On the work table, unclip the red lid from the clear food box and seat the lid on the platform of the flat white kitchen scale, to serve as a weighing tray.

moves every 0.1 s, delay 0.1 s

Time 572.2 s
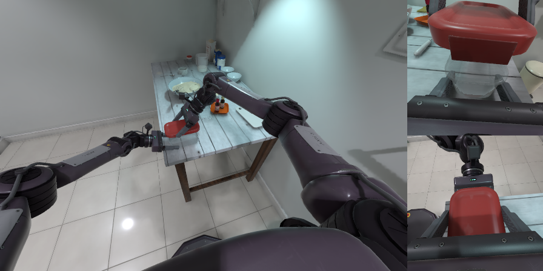C548 R464618368431569478470500595097e556565323 L463642368588537528530500405082e403575274

hold
hold
hold
hold
R513495505500502500500 L490495496
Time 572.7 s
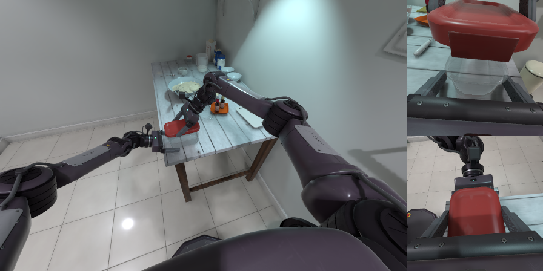C548 R464618368431569478470500595097e557565323 L463642368588537528530500405110e403575274

R527490513500506500500 L479489493
R540486521500512500500 L473475493501497500500
R548486526500518500500 L474461494501494500500
R554487529500521500500 L478448498500490500500e471466480
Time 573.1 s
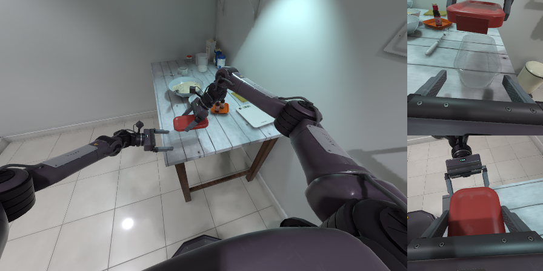C548 R477614376429570488483501599097e565565321 L454634366587537532534500406110e396571271

R556489530500521500500 L484442502500487500500e476463481
R556493532501522500500 L488441505500487500500e481469481
R556496532501522500500 L491444505500488500500e486476483
R557499532500522501500 L494454504500490500500e491481487
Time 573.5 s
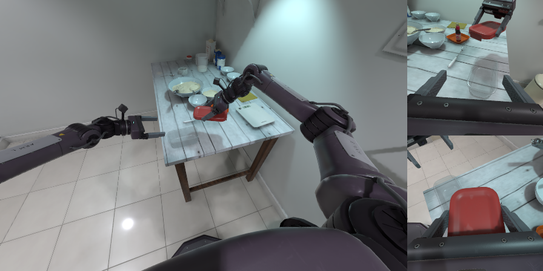C547 R502610390429570512517500599097e583566316 L447609368580537547551500414110e384555261

R558500532500522501500 L495465503500493500500e495485491
R558502532500522500500 L497482501500496500500
R557501532500522499500 L499494500
R557501531500522499500
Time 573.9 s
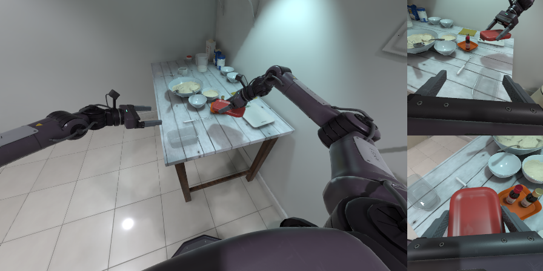C547 R531610407438569537552501585097e594566309 L445597369575538555559500419110e380548255

R558501531500522500500
R559502531501522500500e502496499
R559502530501522500500
R558506529500522500500
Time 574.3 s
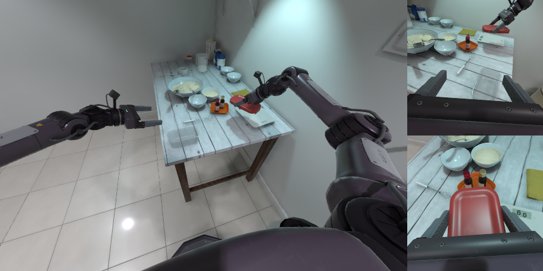C548 R554612420452569554575501566097e596565307 L445597369575538555559500419110e380548255

R554512528500522500500
R543522523500518499500
R530529515501513499500
R516532507501508499500
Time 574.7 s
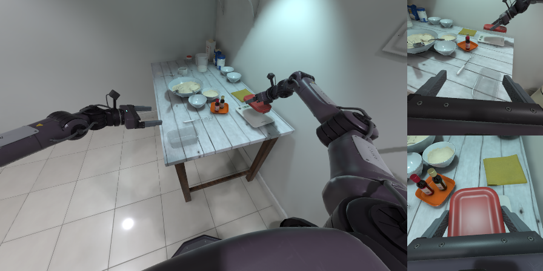C548 R576620431469569565591501542097e592566310 L445597369575538555559500419110e380548255

R506530501
R500517499
hold
hold
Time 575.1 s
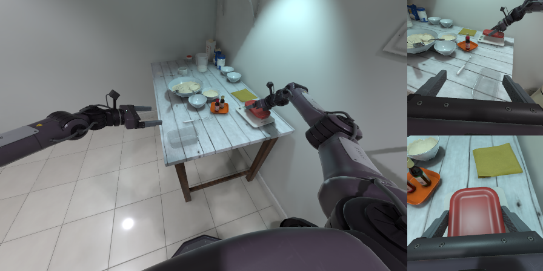C548 R580630433473569567593500537097e587570312 L445597369575538555559500419110e380548255

hold
hold
hold
R497499497
R497498496
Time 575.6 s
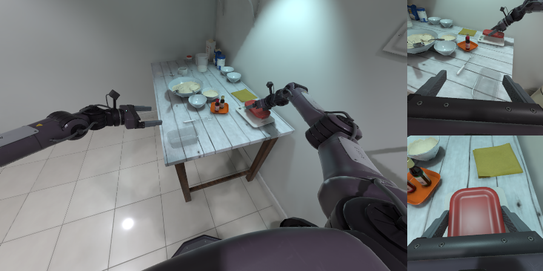C548 R579630433473569567593500538097e587570312 L445597369575538555559501419110e380548255

R498498497
hold
hold
hold
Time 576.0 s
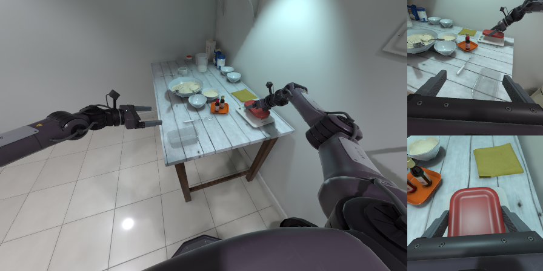C548 R579630433473569567593500538097e587570312 L445597369575538555559501419110e380548255

R499505496
R500511496
R500513497
R500511497
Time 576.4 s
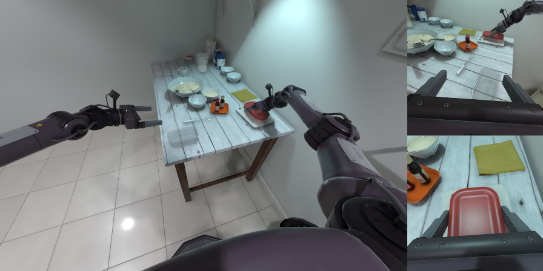C548 R579633433472569567593501538097e587571312 L445597369575538555559501419110e380548255

R499508497
R499505496
R499502496
hold
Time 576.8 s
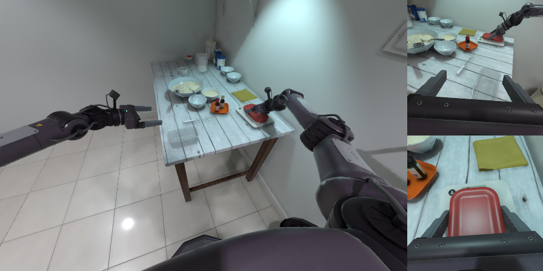C548 R579637433473569567593500538097e585573313 L445597369575538555559500419110e380548255

R499499498500500500500
hold
hold
R499499496500500500513
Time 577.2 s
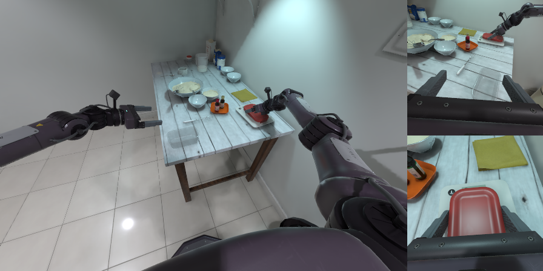C548 R579637433473569567593500538097e584572314 L445597369575537555559501419110e380548255

R499499496
hold
hold
hold
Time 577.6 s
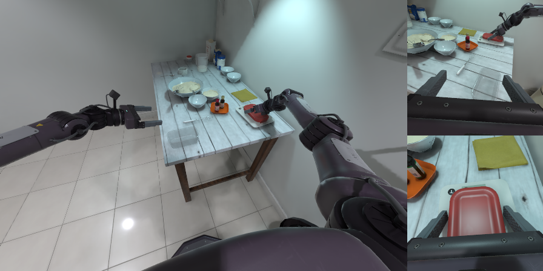C548 R580638433473570567593500538110e584572313 L445597369575538555559501419110e380548256

hold
R498495497
R499487497
R500478495
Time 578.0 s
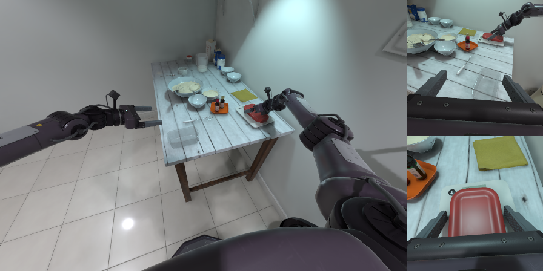C548 R579637433473570566593500538110e584572313 L445597369575538555559500419110e380548255

R502468490
R504463485
R506462481
R506466478e525488483
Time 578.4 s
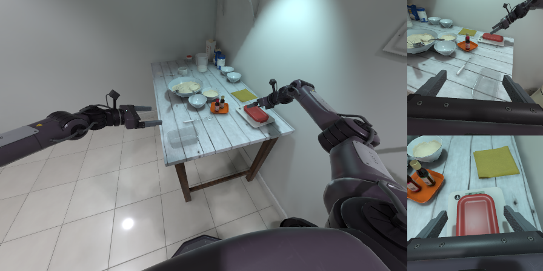C548 R581623429473569567593500537110e594570308 L445597369575537555559501419110e380548255

R506474479
R505480483
R503489490
hold
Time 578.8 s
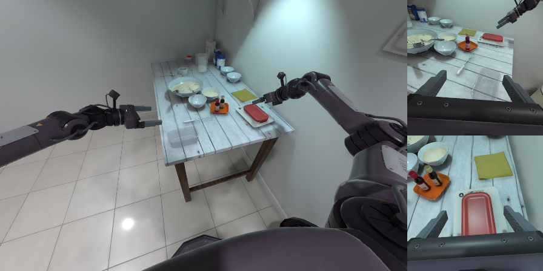C547 R584612421473569567593500537110e604565300 L445597369575537555559501419110e380548256

hold
hold
R499498498
hold
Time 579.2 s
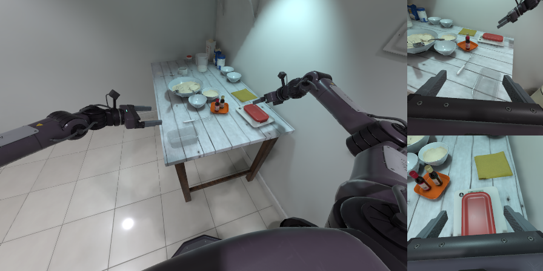C548 R584612421473569566593500538110e605565299 L445597369575538555559500419110e380548255

hold
hold
hold
R499499498
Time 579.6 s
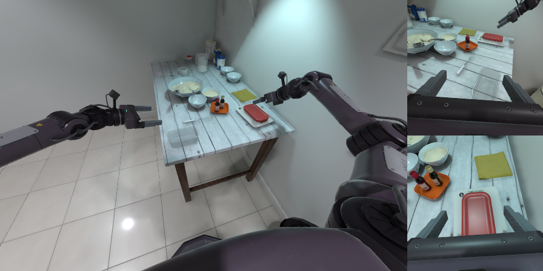C547 R584612421473569567593500538110e605565299 L445597369575538555559500419110e380548256

hold
hold
hold
hold
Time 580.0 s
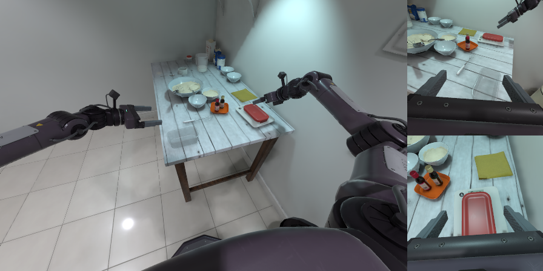C547 R584612421473569567593500538110e605565299 L445597369575537555559501419110e380548256

done
